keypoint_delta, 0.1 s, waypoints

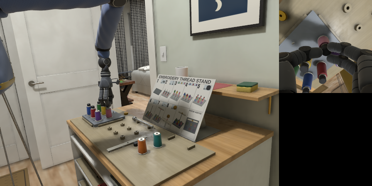R -217 313 1138, -2 99 -12, -20 -12 -97, 9, tips 0 -18 159, 15 13 160, -15 14 160. Camera 422, -2 21 98, 100 8 0

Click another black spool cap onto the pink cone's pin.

R500504499499499494503502511t500506498i500494497m500493496
